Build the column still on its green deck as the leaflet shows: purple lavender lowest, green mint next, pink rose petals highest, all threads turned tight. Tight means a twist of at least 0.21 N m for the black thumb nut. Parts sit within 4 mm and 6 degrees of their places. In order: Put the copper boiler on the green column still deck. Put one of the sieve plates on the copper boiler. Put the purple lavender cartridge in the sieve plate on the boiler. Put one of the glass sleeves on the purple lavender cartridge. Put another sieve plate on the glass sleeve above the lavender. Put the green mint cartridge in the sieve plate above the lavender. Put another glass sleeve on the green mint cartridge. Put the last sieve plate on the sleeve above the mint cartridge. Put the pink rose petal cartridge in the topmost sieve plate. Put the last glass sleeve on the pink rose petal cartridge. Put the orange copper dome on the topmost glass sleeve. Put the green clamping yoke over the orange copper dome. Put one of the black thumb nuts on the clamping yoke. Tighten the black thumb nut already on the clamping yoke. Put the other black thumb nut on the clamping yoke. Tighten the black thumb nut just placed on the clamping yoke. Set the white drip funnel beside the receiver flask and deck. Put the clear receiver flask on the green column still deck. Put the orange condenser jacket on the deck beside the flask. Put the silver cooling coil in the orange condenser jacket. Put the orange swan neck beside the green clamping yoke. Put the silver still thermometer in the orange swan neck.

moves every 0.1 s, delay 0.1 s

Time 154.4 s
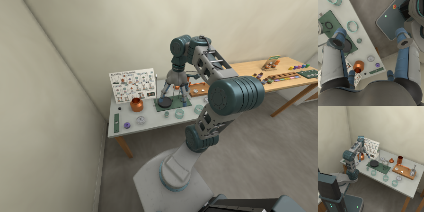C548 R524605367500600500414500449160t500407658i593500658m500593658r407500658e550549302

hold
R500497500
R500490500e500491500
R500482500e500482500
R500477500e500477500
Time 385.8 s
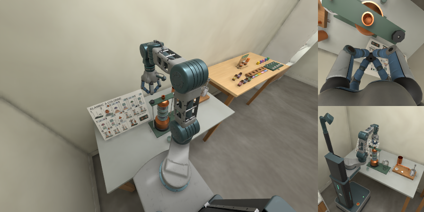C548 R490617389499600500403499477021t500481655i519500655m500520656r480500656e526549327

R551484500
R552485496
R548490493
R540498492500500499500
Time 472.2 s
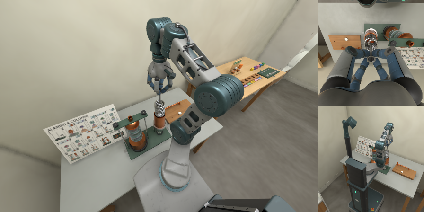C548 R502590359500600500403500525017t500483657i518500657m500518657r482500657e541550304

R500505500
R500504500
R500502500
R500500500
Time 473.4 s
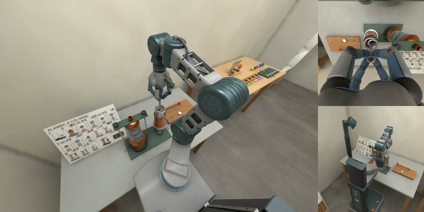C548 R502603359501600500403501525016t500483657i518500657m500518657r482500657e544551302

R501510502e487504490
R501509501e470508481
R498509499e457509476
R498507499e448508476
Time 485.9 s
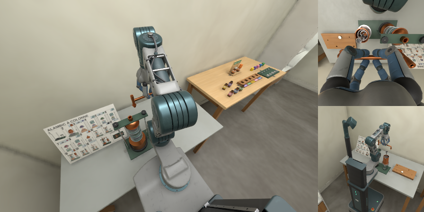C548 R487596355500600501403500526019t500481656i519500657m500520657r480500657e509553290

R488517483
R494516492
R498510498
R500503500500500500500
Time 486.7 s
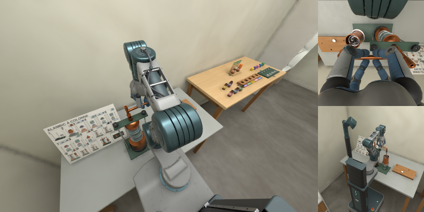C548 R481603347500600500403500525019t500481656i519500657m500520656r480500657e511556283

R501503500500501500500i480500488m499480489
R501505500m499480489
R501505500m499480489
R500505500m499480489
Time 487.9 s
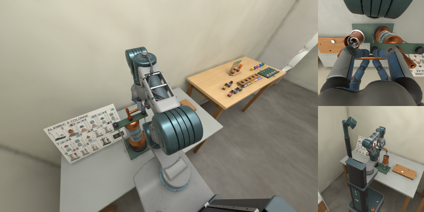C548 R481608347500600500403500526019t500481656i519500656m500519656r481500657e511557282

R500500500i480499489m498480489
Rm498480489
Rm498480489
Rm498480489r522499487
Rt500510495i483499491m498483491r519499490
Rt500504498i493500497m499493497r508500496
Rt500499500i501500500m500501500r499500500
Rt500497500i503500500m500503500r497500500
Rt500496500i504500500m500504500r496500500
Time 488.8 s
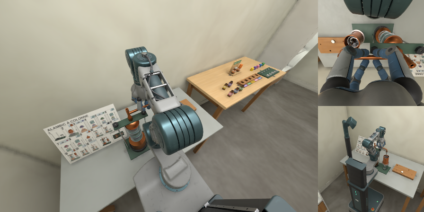C548 R481608347500600500403500526022t500480657i520500657m500521657r479500657e511557282

Rt500489500i510500500m500511500r490500500
Rt500488500i512500500m500512500r489500500
Rt500493500i508500500m500507500r493500500
Ri503500500
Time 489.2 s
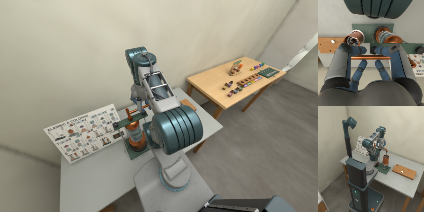C548 R481608347500600500403500526044t500468657i531500657m500531657r469500657e511557282

Rt500501501m500499501
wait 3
R500488500t500496500i503500501m500504500r497500500
R501476500t500490500i510500501m500510500r490500500
R503476501
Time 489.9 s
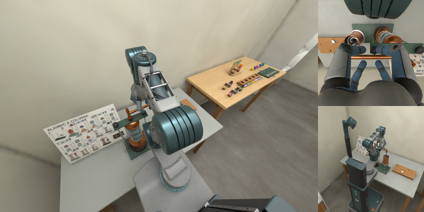C548 R481606347500600500403500526045t500468658i532500657m500532658r468500657e511556283

R507482503
R518488508
R530493513
R540497518
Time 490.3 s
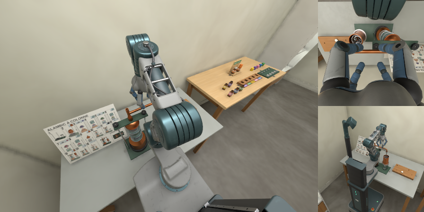C548 R485598348500600500403500526063t500459658i541500658m500541658r459500657e511556285

R545500522
R547503524
R546508524
R542515526
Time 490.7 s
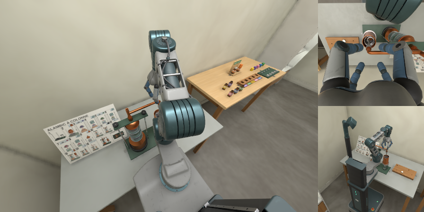C548 R503598357500600500403500526064t500459658i542500658m500541658r458500657e514555289

R537521527
R526525524
R516527519e507495514
R511527517
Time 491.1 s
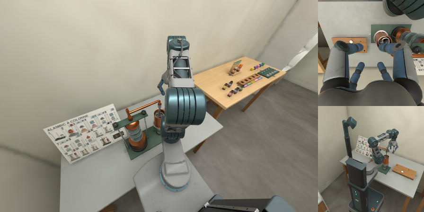C548 R519606368500600499403500526064t500459658i542500658m500541658r458500657e516552297

R511534519
R510543522
R510546523
R512546522
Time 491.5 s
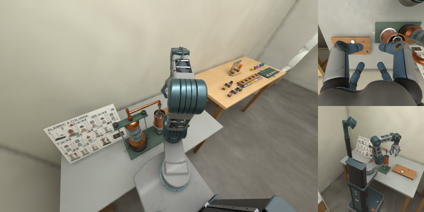C548 R524621376500600499403500526064t500459658i542500658m500541658r458500657e519550305

R514546521
R516546521
R518545520
R519545520
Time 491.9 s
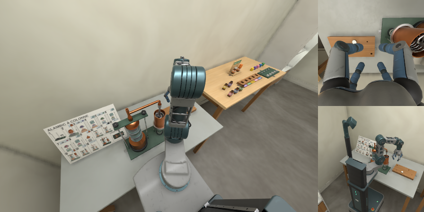C548 R530641385500600499403500526064t500459658i542500658m500541658r458500657e522548320

R520544520
R521544521
R522543521
R522543520
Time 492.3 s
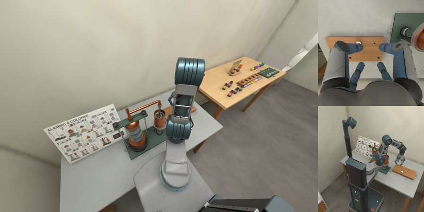C548 R540662395500600499403500526064t500459658i542500658m500541658r458500657e530553342

R521542518
R520539517
R516532513
R510524509
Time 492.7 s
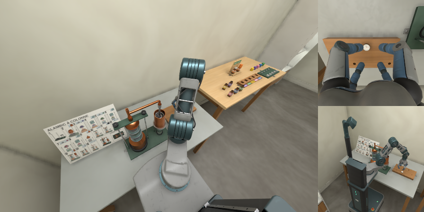C548 R548677402500600499403500526064t500459658i542500658m500541658r458500657e536560354

R504514505
hold
hold
hold
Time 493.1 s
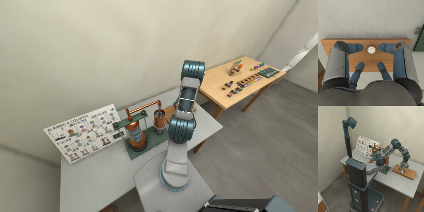C548 R551684405500600500403500526064t500459658i542500658m500541658r458500657e539564359

R499514500t500506500i494500500m500494500r505500500
R498527500
R498530500
R499525500t500503499i496500499m500496499r503500499
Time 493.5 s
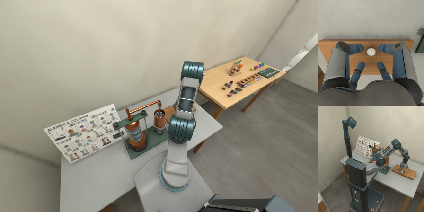C548 R551690404500600500403500526056t500463658i538500658m500538658r461500657e539567362

R500514499t500501500i499500500m500499500r502500501
Rr502500500
Rt500499500m500501500
hold
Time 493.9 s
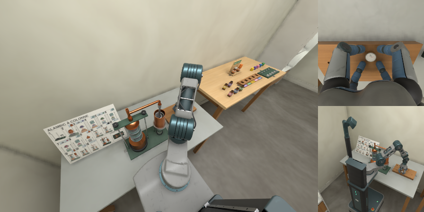C548 R550697404500600500403500526051t500465658i535500658m500535657r464500658e540571366

Rt500506500i494500500m500494500r506500500
Rt500512500i487500500m500488500r512500500
Rt500512500m500488500
Rt500508500r509500500
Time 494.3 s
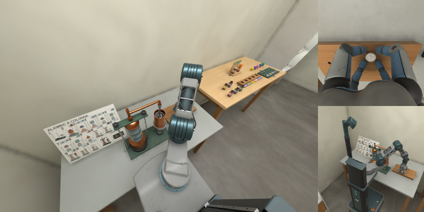C548 R551697404500600500403500526036t500473658i528500658m500528658r472500657e540571366

R500501501t500507497i490500496m500490496r510500496
Rt500515492i478500488m500478488r522500488
Rt500522487i467500479m500466479r533500479
Rt500522487i466500478m500466478r533500478
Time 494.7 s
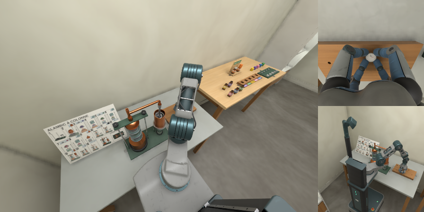C548 R551697404500600500403500526026t500478656i522500657m500523657r477500657e540571366

R500498500t500521488i467500479r533500479
R500488500
R499478499
R496476497
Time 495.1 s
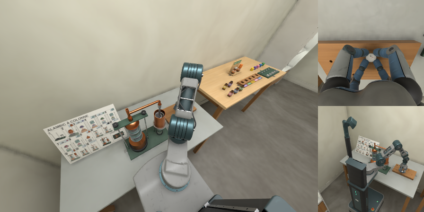C548 R551693404500600500403500526025t500479656i522500656m500523656r478500656e540570365

R492477496
R483473493
R475466489
R471462487
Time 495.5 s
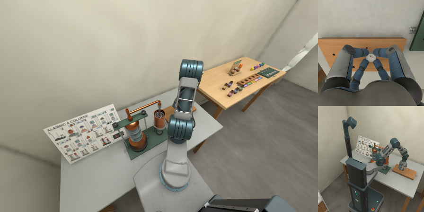C548 R545682402501600501403500526025t500479656i522500656m500523656r478500656e536563358

R469461486
R469461486
R468460486
R469459486
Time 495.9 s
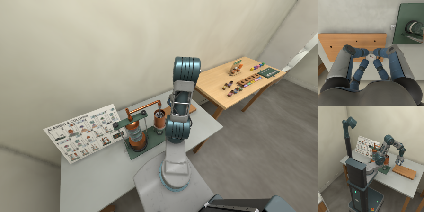C548 R532665396501600501403501526025t500479656i522500656m500523656r478500656e526553343

R469459487
R469459487
R470459487
R472457488
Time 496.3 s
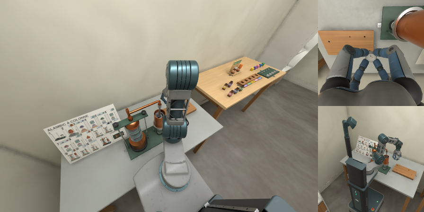C548 R519647390501600501403501526025t500479656i522500656m500523656r478500656e519549327

R473456490
R475454490
R476453490499499501500
R478454487
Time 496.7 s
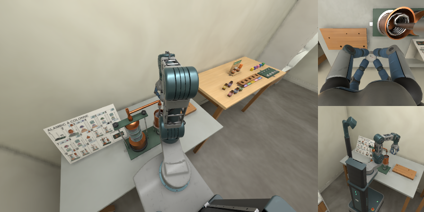C548 R508628385501600501403500526025t500479656i522500656m500523656r478500656e516548316

R478456484
R476460477
R474465471
R471471468
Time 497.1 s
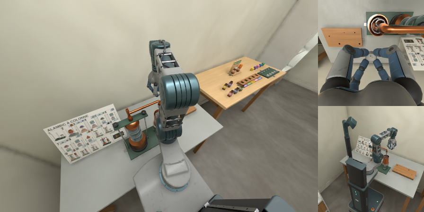C548 R498610377500600501403500525025t500479656i522500656m500523656r478500656e514549307

R469474466
R469477464e493505480
R468478463
R467480463
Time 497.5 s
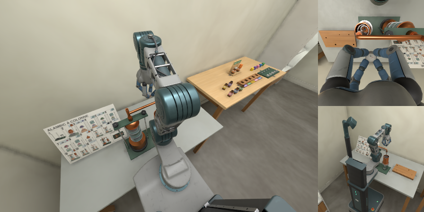C548 R485599362500600501403500525025t500479656i522500656m500523656r478500656e512551298

R467481463
R467482463
R467484463
R470487466
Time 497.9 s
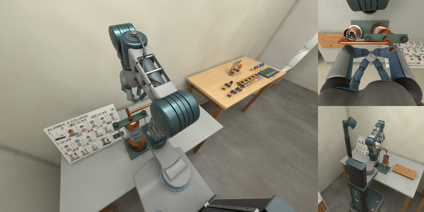C548 R471591346500600501403500525025t500479656i522500656m500523656r478500656e510553291

R475490472
R483498481
R490504489
R495504496
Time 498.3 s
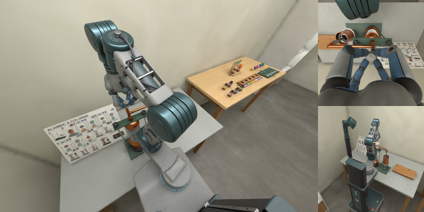C548 R462589335500600501403500525025t500479656i522500656m500523656r478500656e509553289

hold
R500500500
hold
hold
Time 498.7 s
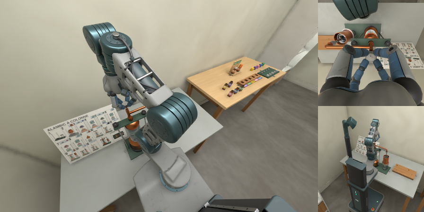C548 R461589335500600500403500525025t500479656i522500656m500523656r478500656e509553288

R500502500
R500504500
R501505500
R501505500
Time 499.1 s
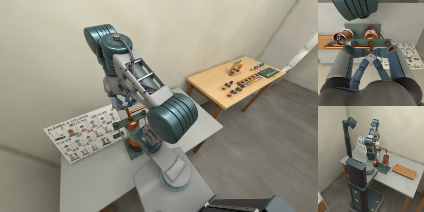C548 R461590335500600500403500525025t500479656i522500656m500523656r478500656e509553288

R500505500t500520489i467501479m500466478r533501479
R500505500
R500505500
R500505500
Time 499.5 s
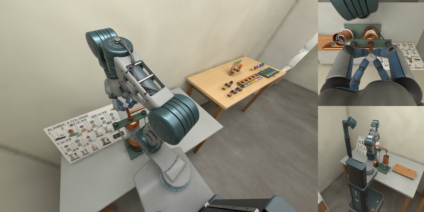C548 R461593335500600500403500525025t500479656i522500656m500523656r478500656e510554288

R500505500
R500505500
R500505500
R500505500
